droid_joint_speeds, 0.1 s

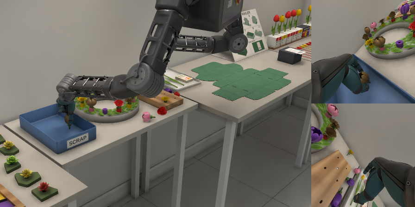R joints -17 18 -37 120 -44 -95 43, 313 -213 146, -15 -48 -87, 95 -30 0, 47, tips 15 4 125, 15 89 125, 6 44 75, -10 41 66. L joints -3 35 -12 86 61 -48 -45, 461 321 55, 0 0 -100, -76 65 0, 17, tips 15 -25 124, 16 -70 125, 6 -45 63, -10 -43 56. Torso joints 531. Base. Camera -508 1560 866, 38 -82 -43, -90 -44 4

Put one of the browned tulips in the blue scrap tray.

[0.00, 0.00, 0.00, 0.00, 0.00, 0.00, 0.00, 0.51, 0.000, 0.000, 0.000, 0.000, 0.000, 0.000, 0.000, 0.000, 0.000, 0.000, 0.000, 0.000, 0.00, 0.00, 0.00, 0.02, -0.01, -0.01, 0.01, 0.96, -0.005, 0.050, 0.010, -0.005, -0.050, 0.010, 0.000, 0.000, 0.000, 0.000, 0.000, 0.000, 0.000, 0.000, 0.000, 0.00]
